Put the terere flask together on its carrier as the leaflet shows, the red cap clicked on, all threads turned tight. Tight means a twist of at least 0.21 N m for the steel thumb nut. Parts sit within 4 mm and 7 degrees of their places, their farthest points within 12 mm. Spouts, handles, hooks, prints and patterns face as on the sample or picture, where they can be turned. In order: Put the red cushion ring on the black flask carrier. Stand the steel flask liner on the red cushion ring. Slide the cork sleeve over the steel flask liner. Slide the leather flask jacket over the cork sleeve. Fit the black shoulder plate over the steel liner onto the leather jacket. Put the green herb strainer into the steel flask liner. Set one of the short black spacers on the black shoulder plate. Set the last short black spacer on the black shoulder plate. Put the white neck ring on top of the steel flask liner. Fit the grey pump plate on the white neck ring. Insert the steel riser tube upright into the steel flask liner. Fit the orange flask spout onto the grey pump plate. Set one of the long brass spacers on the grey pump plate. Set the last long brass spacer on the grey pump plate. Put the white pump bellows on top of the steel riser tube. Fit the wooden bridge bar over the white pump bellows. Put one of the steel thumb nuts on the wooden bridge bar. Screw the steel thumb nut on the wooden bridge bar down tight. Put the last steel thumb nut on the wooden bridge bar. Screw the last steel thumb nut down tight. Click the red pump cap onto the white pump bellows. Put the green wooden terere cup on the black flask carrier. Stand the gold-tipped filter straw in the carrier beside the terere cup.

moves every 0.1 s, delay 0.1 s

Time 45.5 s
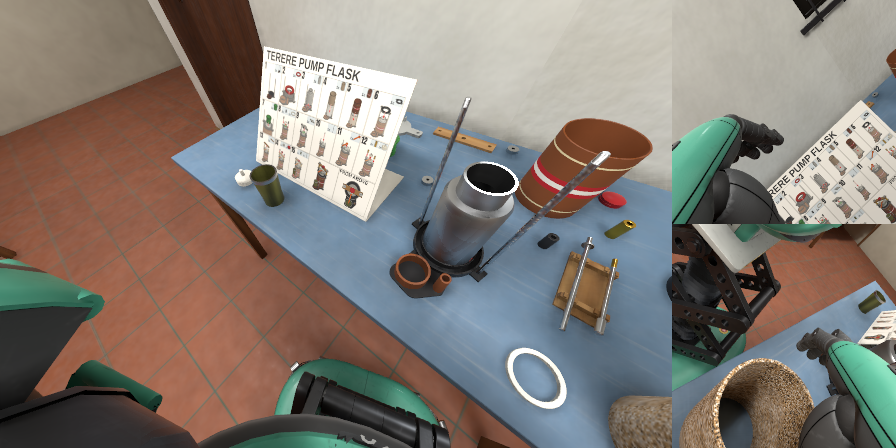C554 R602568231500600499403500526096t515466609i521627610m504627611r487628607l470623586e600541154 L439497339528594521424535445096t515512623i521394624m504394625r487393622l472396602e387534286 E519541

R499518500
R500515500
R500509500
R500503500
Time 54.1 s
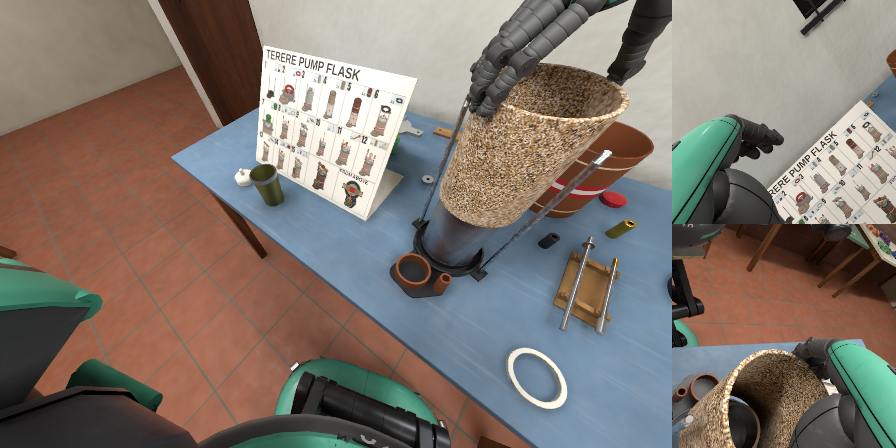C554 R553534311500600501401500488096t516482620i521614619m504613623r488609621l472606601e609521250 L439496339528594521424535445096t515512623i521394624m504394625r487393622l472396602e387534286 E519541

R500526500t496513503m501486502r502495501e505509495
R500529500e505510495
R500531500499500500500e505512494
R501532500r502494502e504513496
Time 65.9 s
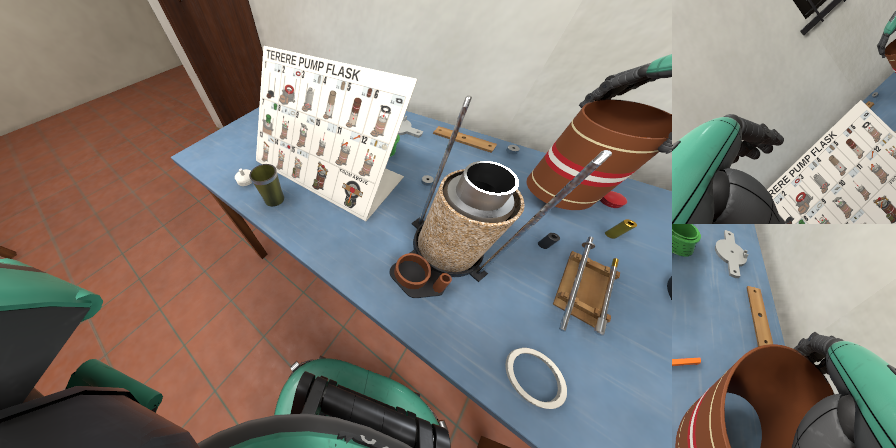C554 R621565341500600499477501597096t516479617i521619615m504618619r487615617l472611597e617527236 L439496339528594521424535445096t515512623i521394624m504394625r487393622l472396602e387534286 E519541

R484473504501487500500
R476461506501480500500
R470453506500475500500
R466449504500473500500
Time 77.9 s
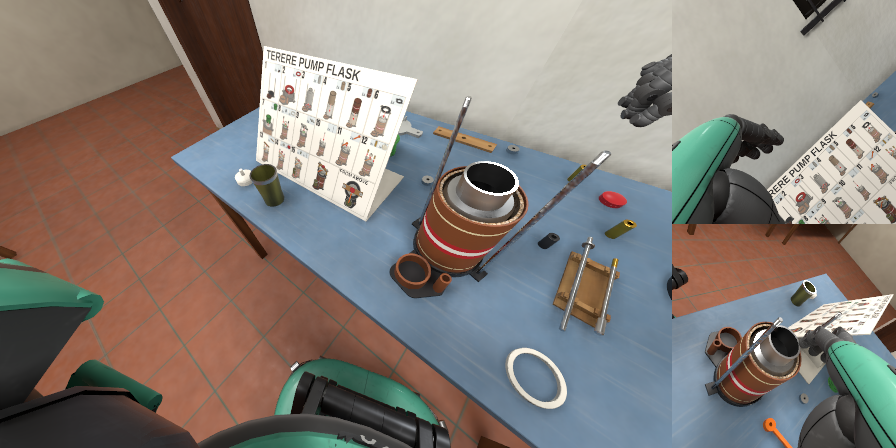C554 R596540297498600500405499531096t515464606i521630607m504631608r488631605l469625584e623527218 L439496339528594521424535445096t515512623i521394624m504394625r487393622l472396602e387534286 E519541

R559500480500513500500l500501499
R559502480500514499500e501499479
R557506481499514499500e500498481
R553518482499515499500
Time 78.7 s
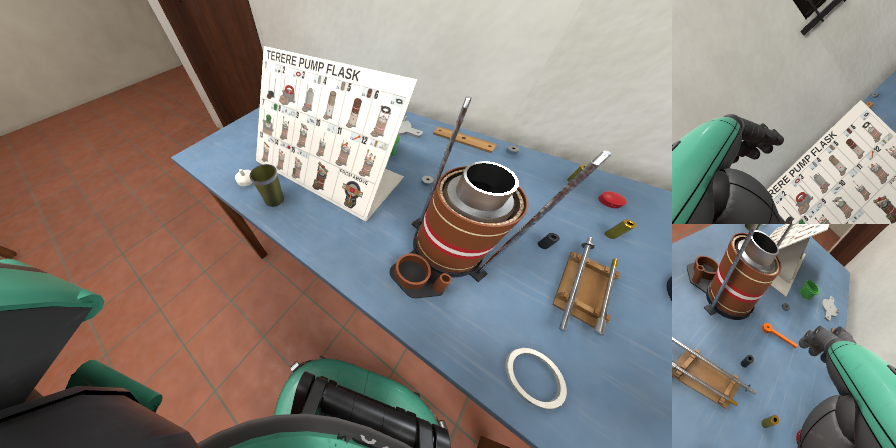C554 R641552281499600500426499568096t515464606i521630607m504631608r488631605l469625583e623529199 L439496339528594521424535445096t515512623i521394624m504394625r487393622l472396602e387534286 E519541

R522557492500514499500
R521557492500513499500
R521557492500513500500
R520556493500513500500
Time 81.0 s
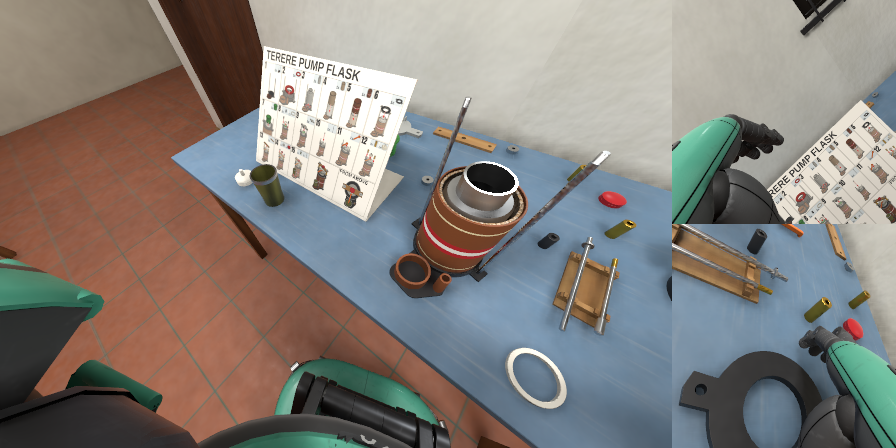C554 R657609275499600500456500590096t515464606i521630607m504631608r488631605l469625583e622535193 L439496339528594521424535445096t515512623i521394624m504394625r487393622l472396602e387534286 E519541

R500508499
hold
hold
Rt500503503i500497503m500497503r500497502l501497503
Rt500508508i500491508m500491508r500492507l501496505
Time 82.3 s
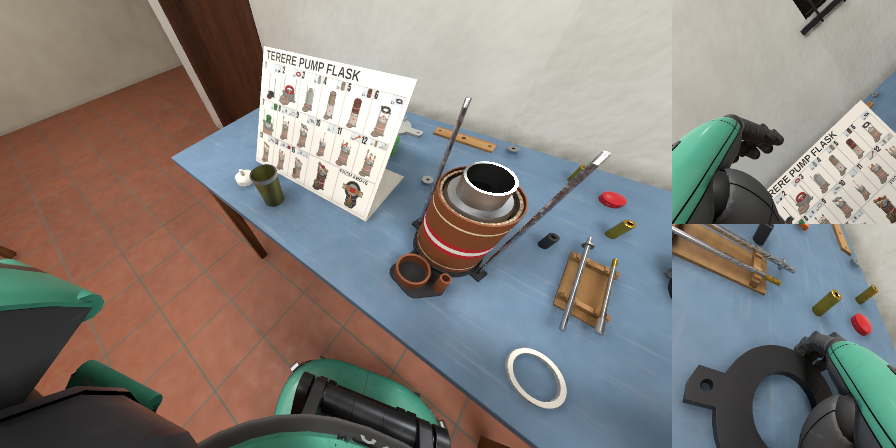C554 R657613275499600500456500590096t515472614i521623613m504623615r488620613l472617592e623536194 L439497339528594521424535445096t515512623i521394624m504394625r487393622l472396602e387534286 E519541

Rt500506503i500493504m500497501
Rt500510505i499491505m500495501
R500500500r500497502l500497503
R500498500t500509504i500493503m500495502r500496503l500496503
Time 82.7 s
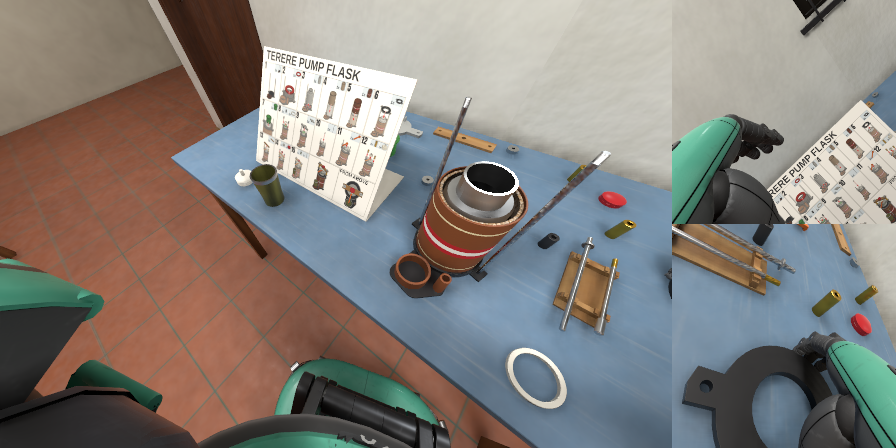C554 R657613275499600500456500590096t515476616i521620614m504621615r488620613l472617593e623536194 L439497339528594521424535445096t515512623i521394624m504394625r487393622l472396602e387534286 E519541

R500497500t501509504i500493503r500496503l500496503
R500497500t501509504m500496502
Rt500509504i500493504r500498501l500499501
Rt499508503m500496502r500496501l500499501
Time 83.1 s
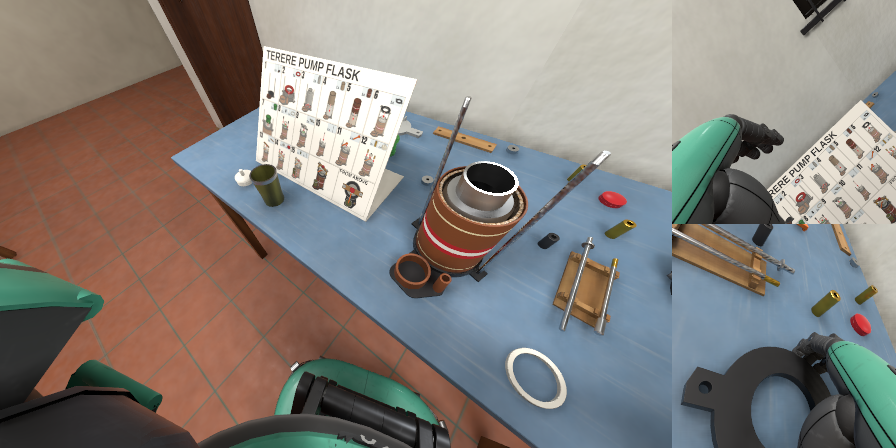C554 R657612275499600500456500590096t516477617i521619615m504619617r488617616l472612596e622536193 L439496339528594521424535445096t515512623i521394624m504394625r487393622l472396602e387534286 E519541

Rt499505502i500495503m500497502r500497501
R500498500
R500490500t499510504i500494503m500496501
R500481500t499511504i500493503
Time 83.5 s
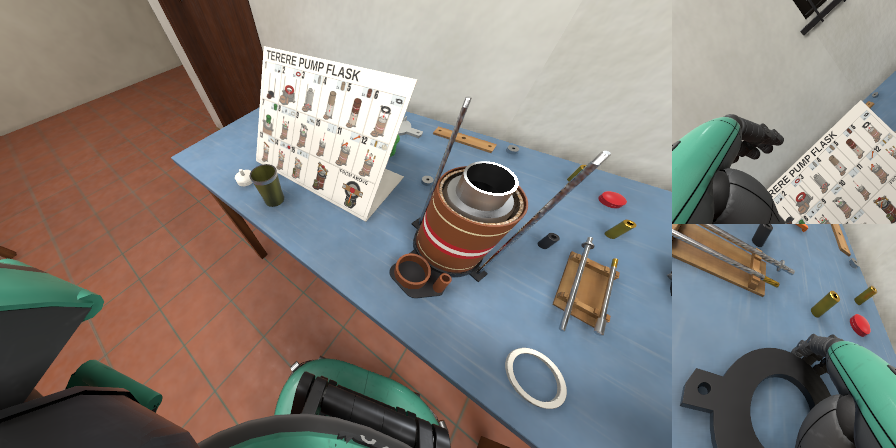C554 R657612275499600500456500590096t516477617i521618616m504619618r488616617l472611597e623536193 L439496339528594521424535445096t515512623i521394624m504394625r487393622l472396602e387534286 E519541

R500476500t499513505i500490505m500493503l500497502
R500477500r500497501
R500485500
hold
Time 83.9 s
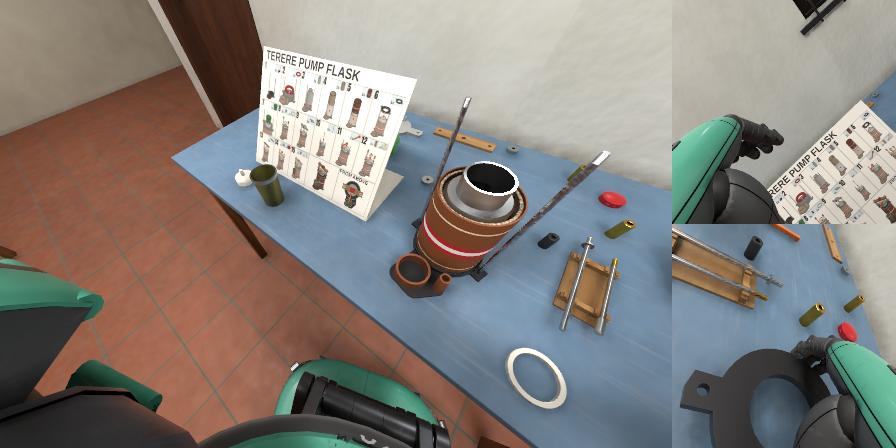C554 R657603275500600500456500590096t515477617i521618617m504618619r488616617l472609599e622534191 L439496339528594521424535445096t515512623i521394624m504394625r487393622l472396602e387534286 E519541

Ri499492503m500495501
hold
hold
hold
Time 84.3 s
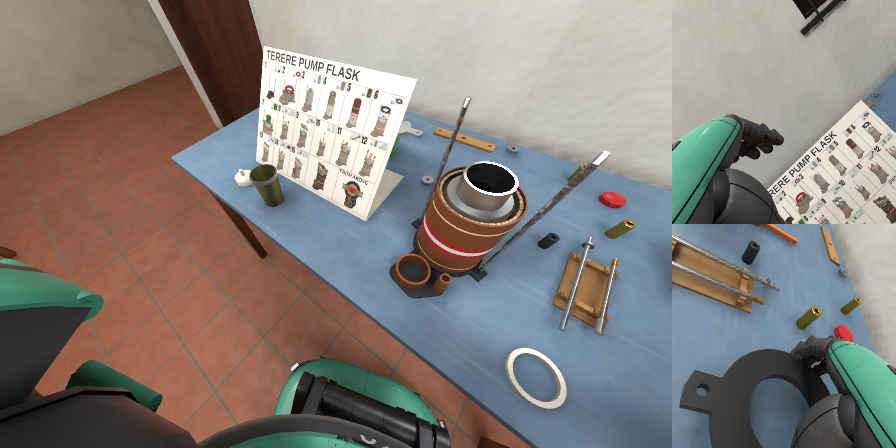C554 R657602275499600500456500590096t515477617i521618617m504618619r487615617l472608599e622534191 L439497339528594521424535445096t515512623i521394624m504394625r487393622l472396602e387534286 E519541

R496489501500497500500
R491476503500494500500
R485460506500489500500
R481448507500486501500
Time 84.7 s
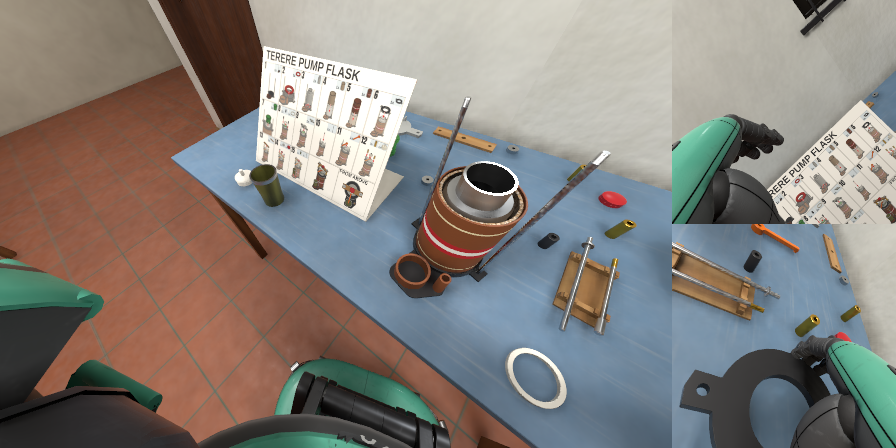C554 R656598275499600500452500588096t515477617i521618617m504618618r487615617l472608599e622533190 L439496339528594521424535445096t515512623i521394624m504394625r487393622l472396602e386534286 E519541

R479441508499484501500
R478439507499483501500r501497501
R478439508499483501500
R478438508500483501500
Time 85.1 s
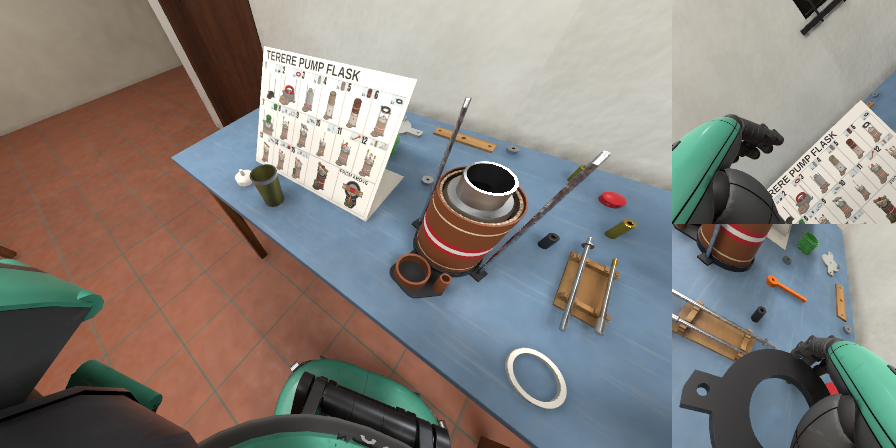C554 R647575278499600499434500575096t515477617i521618617m504618618r487615617l472608599e623532193 L439496339528594521424535445096t515512623i521394624m504394625r487393622l472396602e387534286 E519541

R477438508500483501500
R477439508499483501500e502492534
R474441509499483501500e500488536
R470444511500482501500e498486538
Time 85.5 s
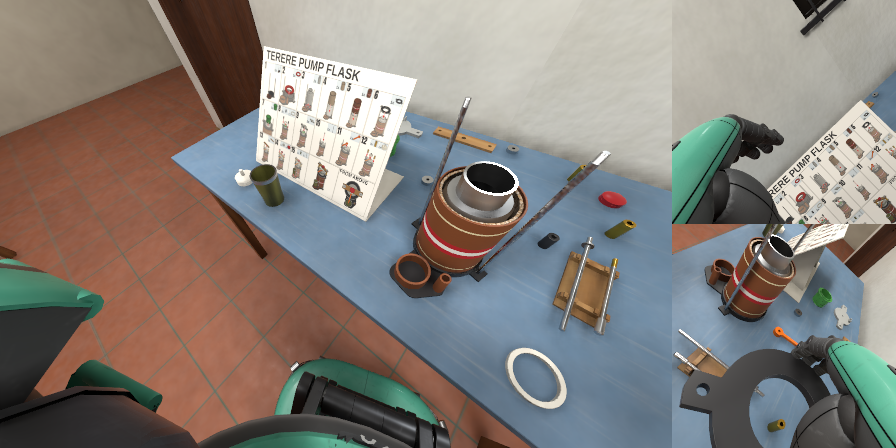C554 R638549282499600499417500556096t515477617i521618617m504618618r488615617l472608599e624530204 L439496339528594521424535445096t515512623i521394624m504394625r487393622l472396602e387534286 E519541

R459456515500481501500e496488535
R449471518499481501500t498514504i500493503m500496501r501496502e495491530
R442485520499482501500e495495526
R439495521499483501500e494500526
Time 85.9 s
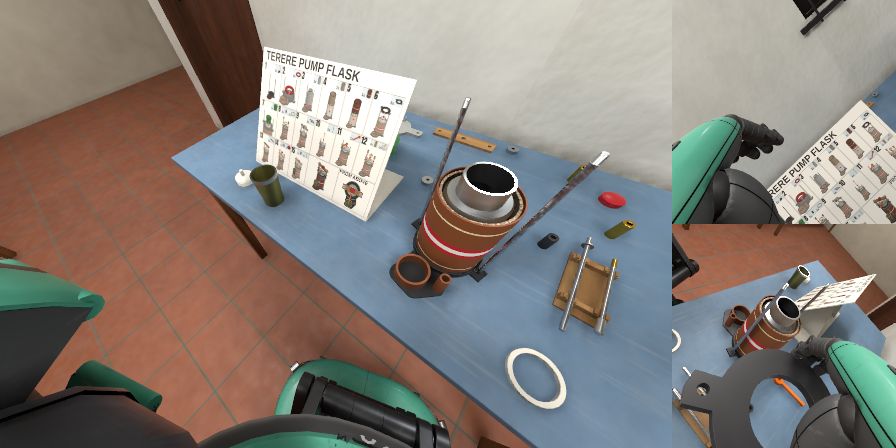C554 R622530288498600498405499532096t515478617i521618617m504618618r488615617l472608599e623525219 L439497339528594521424535445096t515512623i521394624m504394625r487393622l472396602e386534286 E519541

R438500522499483501500t498512504r501494502e492501528
R438501522499483501500e490499531
R438500521500483501500e488497533
R439500521500484501500
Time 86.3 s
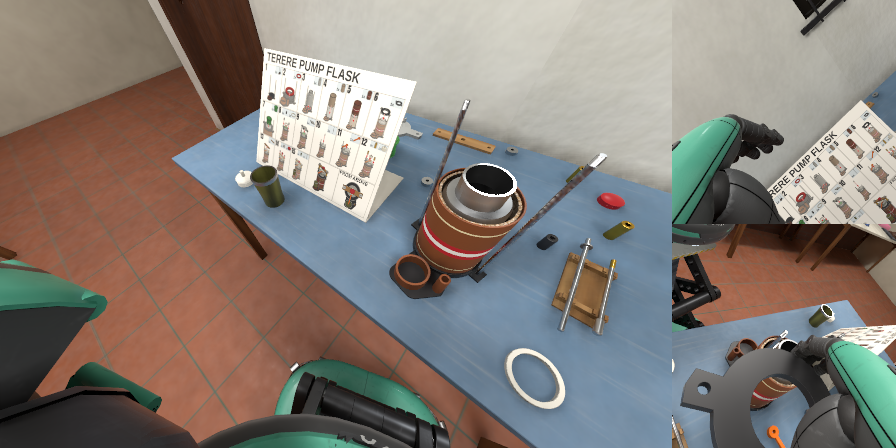C554 R596530297498600496400499507096t515478617i521619617m504619618r488615617l472608599e620525231 L439497339528594521424535445096t515512623i521394624m504394625r487393622l472396602e386534286 E519541

R438499522500484501500
R438499521499483501500
R440501519499483501500e471495540
R445505518500485501500e471495535
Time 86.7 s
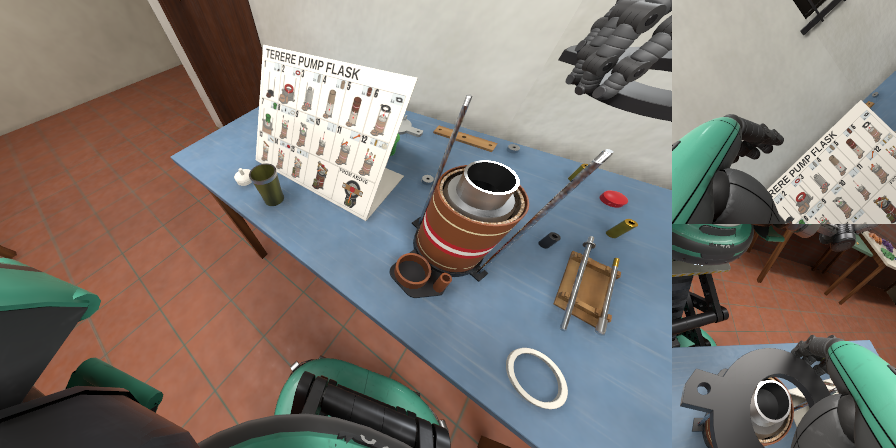C554 R570529306499600494402498483096t515478617i521618617m504619618r488615617l472608599e611523248 L439496339528594521424535445096t515512623i521394624m504394625r487393622l472396602e387533286 E519541

R463513512500490500500
R482519505500495500500i499492503r502493503
R495514501
hold
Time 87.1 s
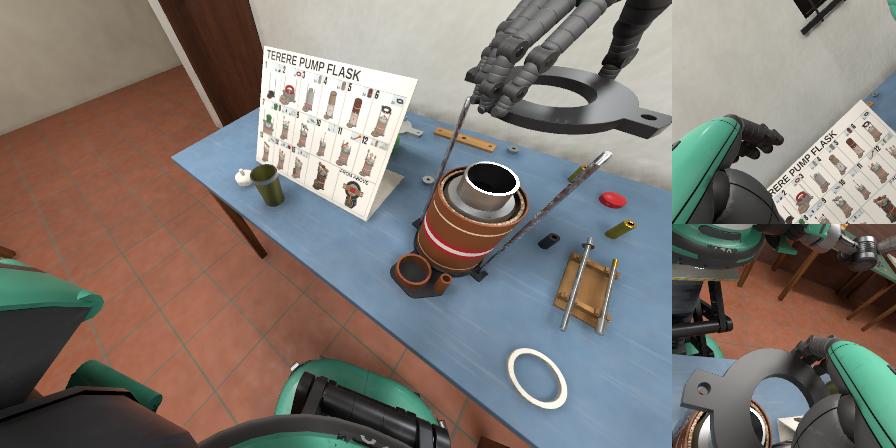C554 R554534311500600493406498467096t515478617i521618617m504619618r488615617l472608599e603524258 L439497339528594521424535445096t515512623i521394624m504394625r487393622l472396602e387534285 E519541

hold
Rt499512504r501492503
R500500500
R500505499503500501500
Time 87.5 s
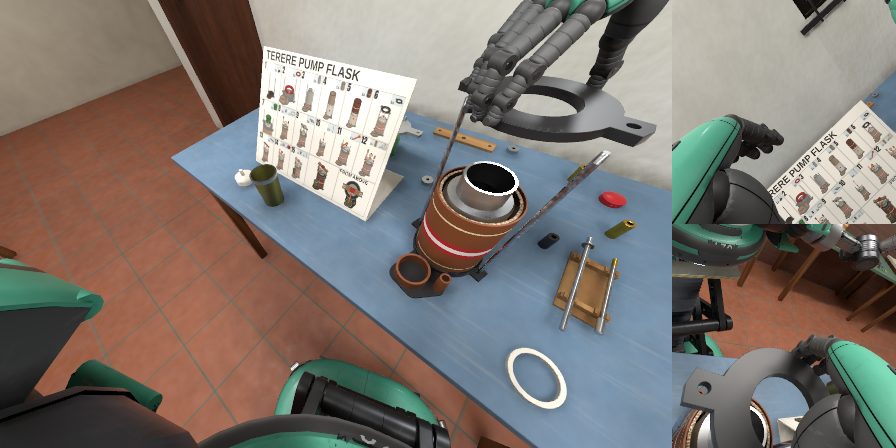C554 R553536312499600494406497467096t515478617i521618617m504619618r488615618l472608599e603525258 L439496339528594521424535445096t515512623i521394624m504394625r487393622l472396602e387534286 E519541

R500509498505500501500
R500510498
R500508499
R499505500500500501500
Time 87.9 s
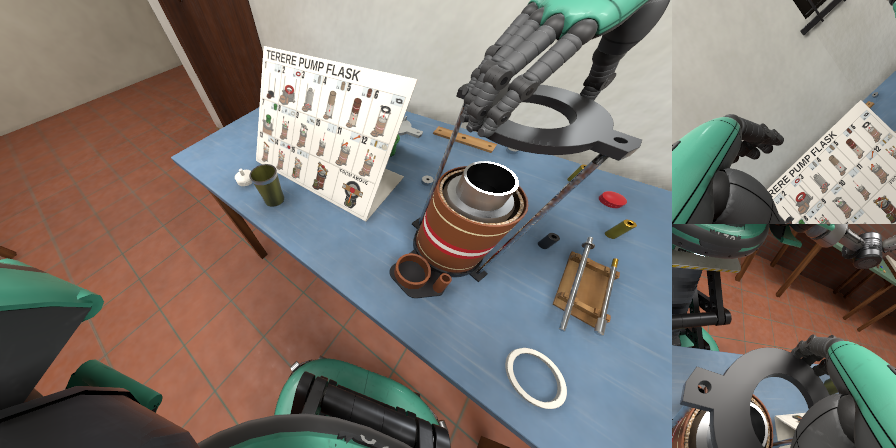C554 R553539311499600498406498467096t516478617i521618617m504619618r488615618l472608599e605527256 L439496339528594521424535445096t515512623i521394624m504394625r487393622l472396602e386534286 E519541

hold
hold
Rt497512504r502492503
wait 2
R500506500
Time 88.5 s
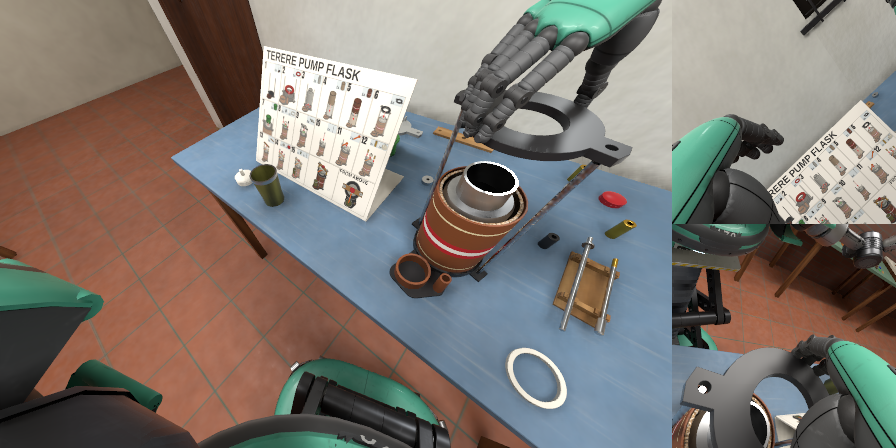C554 R553540311498600498406497467096t515478617i521618617m504619618r488615618l472608599e605528255 L439496339528594521424535445096t515512623i521394624m504394625r487393622l472396602e387534286 E519541

R500512500501500500500
R500510499
hold
hold
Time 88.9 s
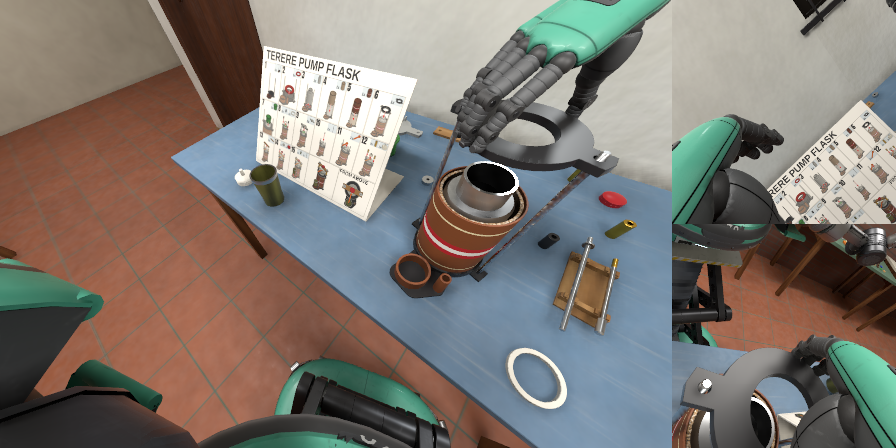C554 R553544311498600499406497467096t515478617i521618617m504618618r488615618l472608599e606530255 L439496339528594521424535445096t515512623i521394624m504394625r487393622l472396602e387534285 E519541

hold
R500508500
R500518500
R500525500e505509494
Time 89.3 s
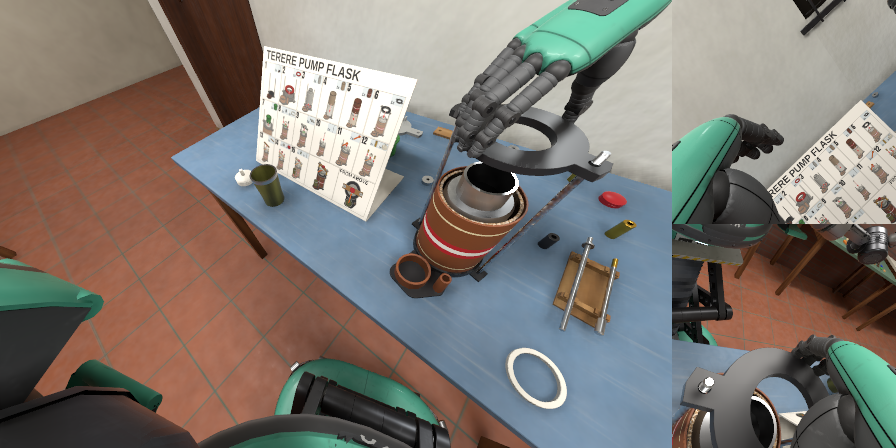C554 R553546311498600499406498467096t515478617i521618617m504618618r488615618l472608599e606530254 L439497339528594521424535445096t515512623i521394624m504394625r487393622l472396602e387534286 E519541

R500527499e505509494
R500527499e504511494
R499525500e503511495
R499519500
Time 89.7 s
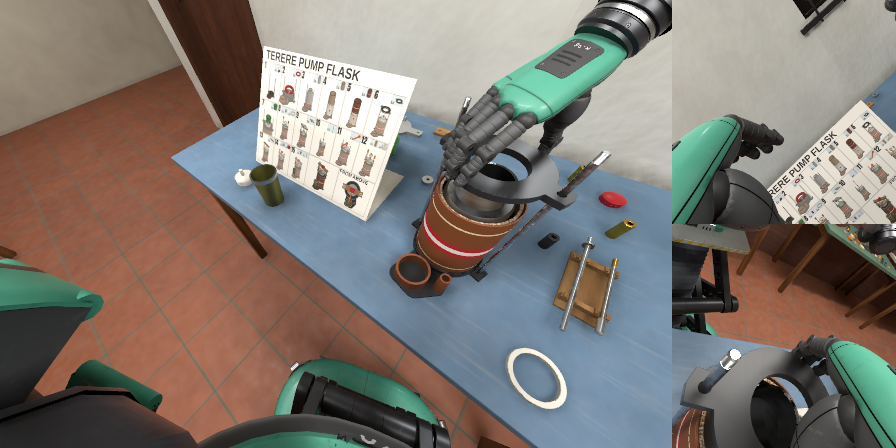C554 R553558311498600499406498467096t515478617i521618617m504618618r488615618l472608599e608535252 L439497339528594521424535445096t515512623i521394624m504394625r487393622l472396602e387534286 E519541

R500513499
R500505499501500500500
hold
R500499500
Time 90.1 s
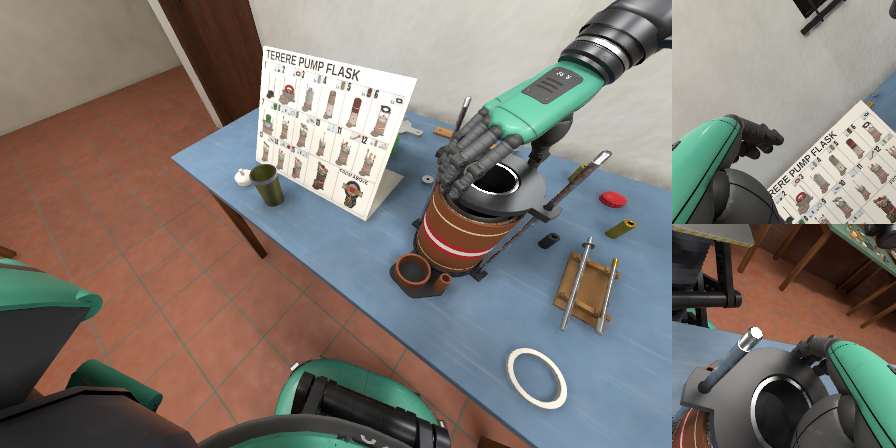C554 R553562311498600500406498467096t515478617i521618617m504618618r488614618l472608599e609537251 L439496339528594521424535445096t515512623i521394624m504394625r487393622l472396602e387534285 E519541

hold
R500501500
R500507500
R500514500
R500515499
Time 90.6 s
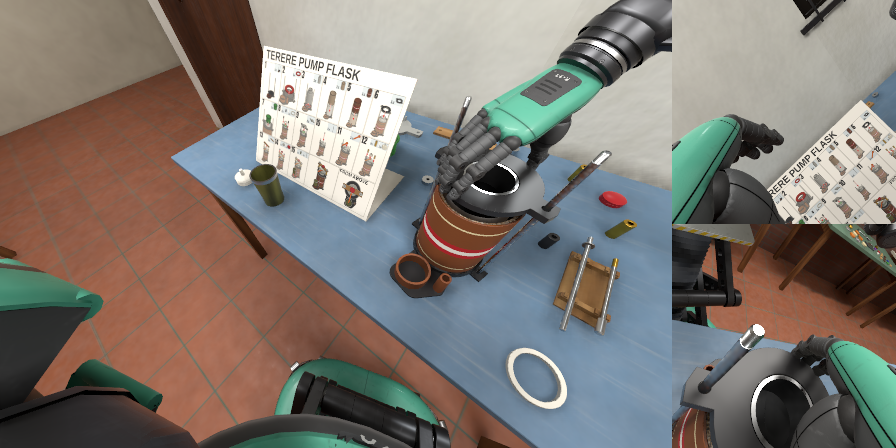C554 R553564311498600500406498467096t515478617i521618617m504618618r488614618l472608599e609538251 L439496339528594521424535445096t515512623i521394624m504394625r487393622l472396602e387534286 E519541

R500511499
R500506500
hold
hold
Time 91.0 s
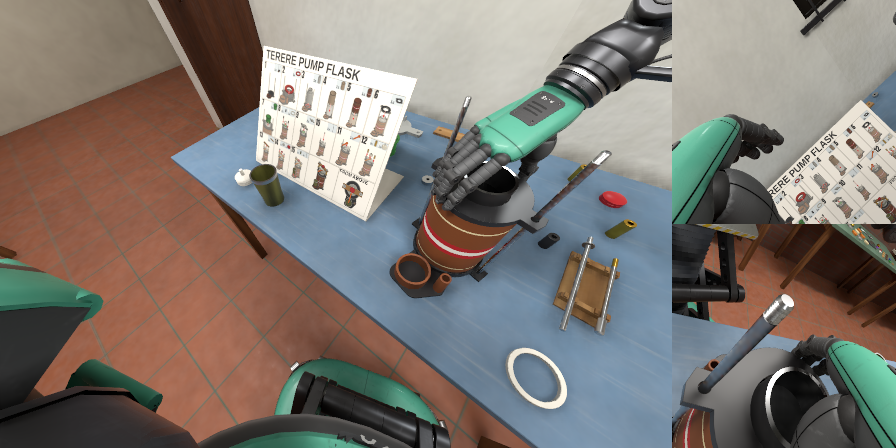C554 R553569311498600500406498467096t515478617i521618617m504618618r488615618l472608599e609540250 L439496339528594521424535445096t515512623i521394624m504394625r487393622l472396602e387534286 E519541

hold
Rt498510504i500494503m499497501r501493502
Rt499503501i500498501m500499500r500498501
Rt500499500i500501500m500501500r500501500l500501500
Rt501499499i500501499m500501499r500501499l500502499
Rt500498498i500502498m500502498r500502499l500502498
Rt501498498i500502498m500502498r500502498l500502498
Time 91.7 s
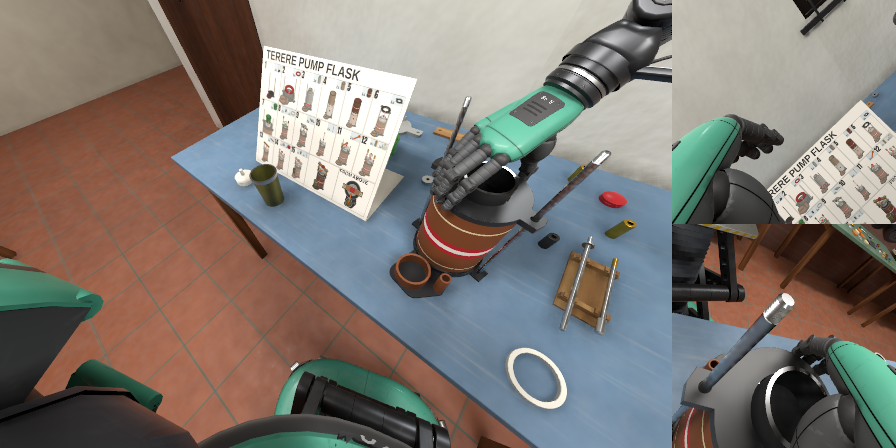C554 R553569311498600500406498467096t515476617i521620616m504620618r487616617l471610598e609540250 L439496339528594521424535445096t515512623i521394624m504394625r487393622l472396602e387534286 E519541

Rt499494496i500505496m500505496r500506495l500508493
Rt498492494i500505495m500506495r500511491l498513488
Rt499495496i500503497m500504496r500509493
Rt500498498r500504496
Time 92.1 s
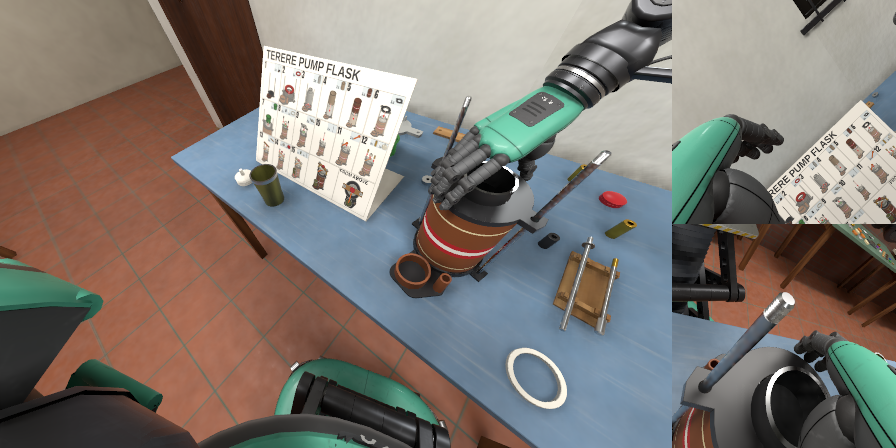C554 R553569311498600500406498467096t515469612i521624612m504625613r487623612l472615594e609540250 L439496339528594521424535445096t515512623i521394624m504394625r487393622l472396602e387534286 E519541

R500498500
R500492500
R500484499l500502498
R500477499
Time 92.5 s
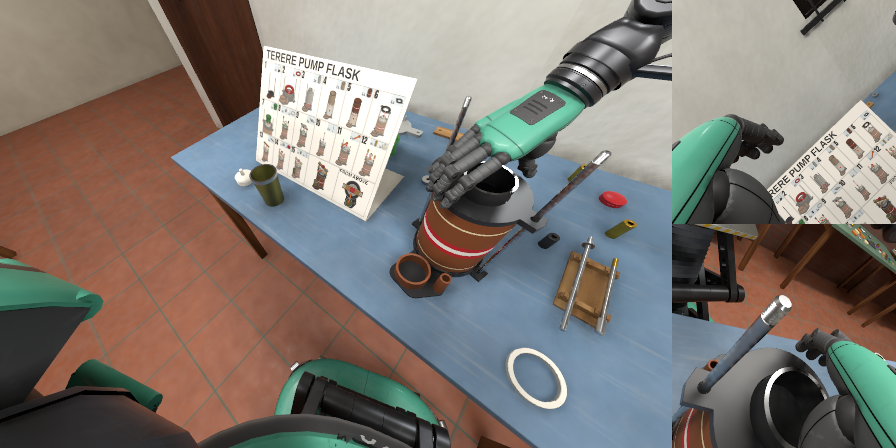C554 R553568311498600500406498467096t515468610i521625610m504626611r487627608l470620589e609540250 L439496339528594521424535445096t515512623i521394624m504394625r487393622l472396602e387534286 E519541

R500474499
R499475500e498487504
R500480500
R500489500
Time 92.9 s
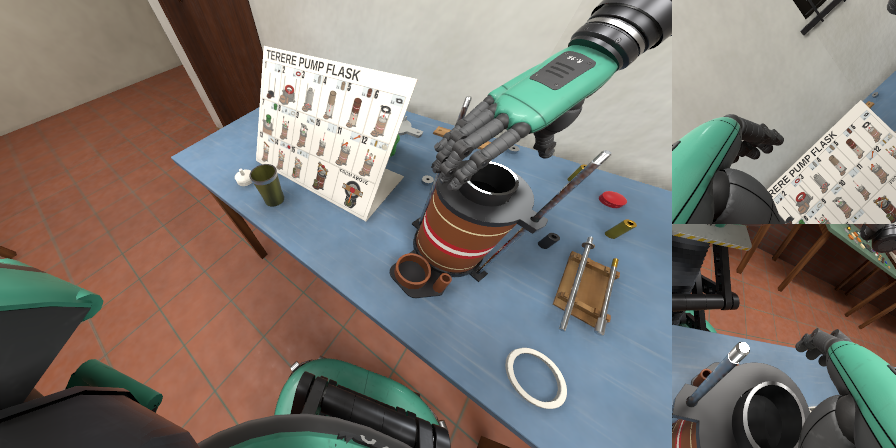C554 R553558311498600500406498467096t515468610i521625610m504626611r487627608l470622587e608536252 L439496339528594521424535445096t515512623i521394624m504394625r487393622l472396602e387534286 E519541

R500496500
hold
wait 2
Rt500502502i500498503m500499502r500498501
Rt501507506i501492508m500494505r500480507l500493507
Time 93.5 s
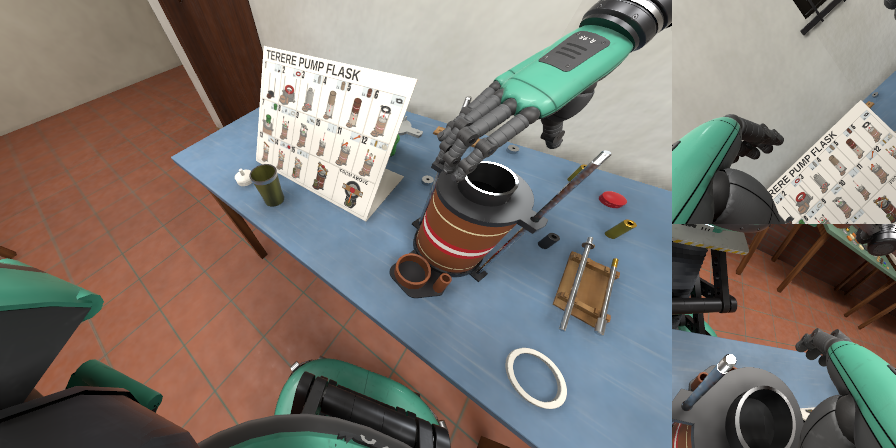C554 R553555311498600500406498467096t515468610i521625610m504626611r487627608l470622587e608534252 L439496339528594521424535445096t515512623i521394624m504394625r487393622l472396602e387534286 E519541

Rt501513510i502488510m501487510r500435499l503461519
Rt498517510i502480511m502485510r502422473l507427503
Rt500513506i501487506m502486508r503443455l508429468
Rt500508503l505460457
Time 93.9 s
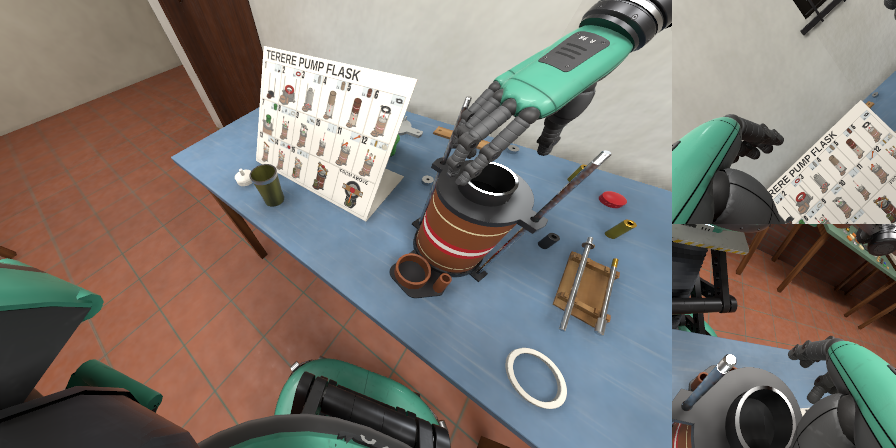C554 R553555311498600500406498467096t515480620i523613621m505615621r487562606l473578606e608534252 L439496339528594521424535445096t515512623i521394624m504394625r487393622l472396602e387534286 E519541

Rl502492470
Rl501500492
Rr500500498l501500498
Rr500500498l500500498
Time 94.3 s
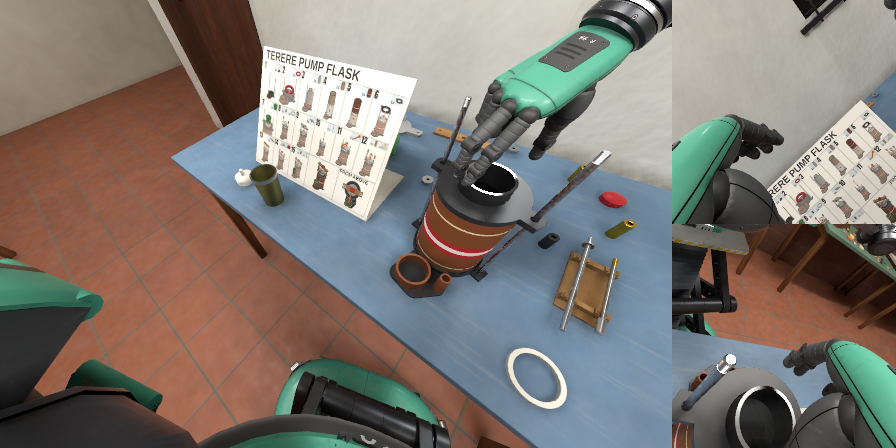C554 R553555311498600500406498467096t515488623i523606624m507606625r490540571l479539562e608534252 L439496339528594521424535445096t515512623i521394624m504394625r487393622l472396602e387534286 E519541

Rt500505501i500497501m500498500r500500496
R508497500500503500500i500494501m500494500
R519493501500507500500t500506502i500494502m500498501r500500497l500500499
R535487503500513500500t500501501i500497501m500497501r500500499
R550482505500519499500m500498500
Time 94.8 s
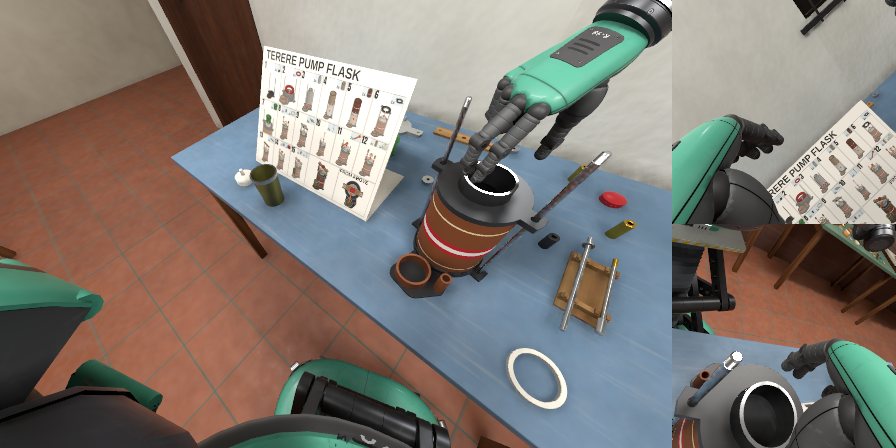C554 R556554311498600500404498471094t515493624i523601625m506602625r490540567l479539560e610534250 L439496339528594521424535445096t515512623i521394624m504394625r487393622l472396602e387534285 E519541

R559479505499523499500e515488476
R561478505499524499500
R562477506500524499500
R562477506500524499500
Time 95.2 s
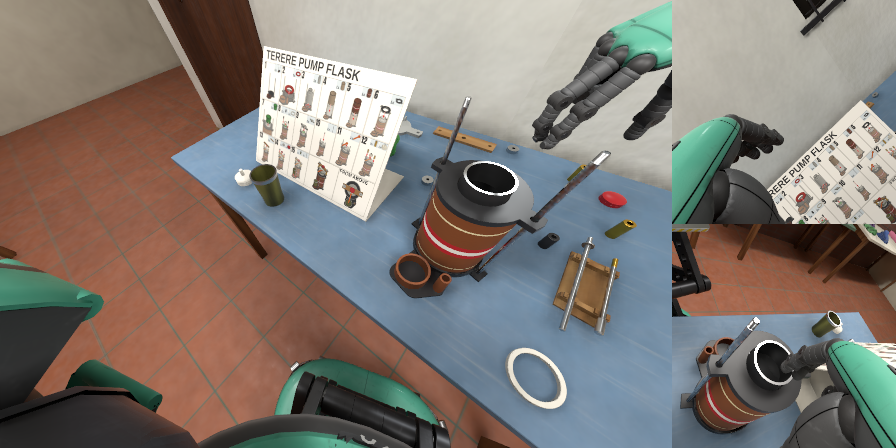C554 R579546314498600499400498502092t515493625i523600626m506600625r490540566l478539559e615530242 L439496339528594521424535445096t515512623i521394624m504394625r487393622l472396602e386534286 E519541

R562478506500524499500
R562478506500524499500e501484495
R561478506500523499500e498481500
R559479506500523499500e495480505
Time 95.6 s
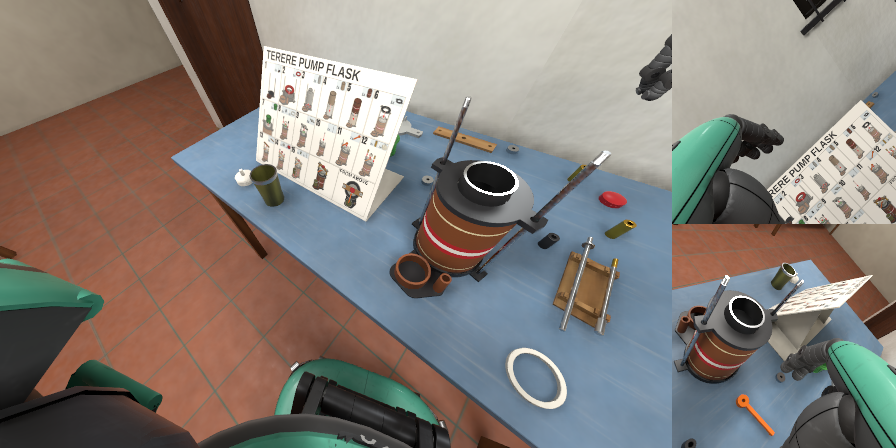C554 R606536316499600500407499537092t515493625i523600626m506600625r490540566l478539559e617525238 L439497339528594521424535445096t515512623i521394624m504394625r487393622l472396602e386534285 E519541

R549483505499519498500
R536487504500514498500
R520492503500508498500
R507497501500503499500
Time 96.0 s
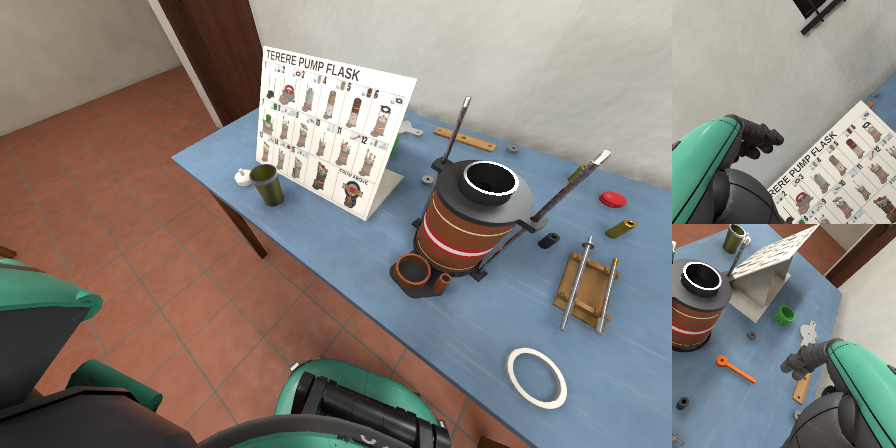C554 R627529318499600500421500561092t515493625i523600626m506600625r490540566l478539559e614517241 L439496339528594521424535445096t515512623i521394624m504394625r487393622l472396602e386534285 E519541

R500499501
hold
hold
hold
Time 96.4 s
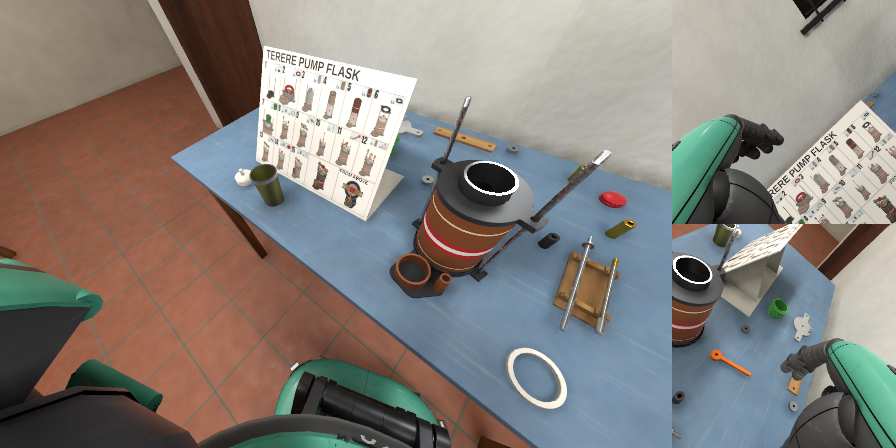C554 R629528318500600500422500563092t515493625i523600626m506600625r490540566l478539559e613516242 L439496339528594521424535445096t515512623i521394624m504394625r487393622l472396602e387534285 E519541

B503504505
B508513517
B516524532
B523535546
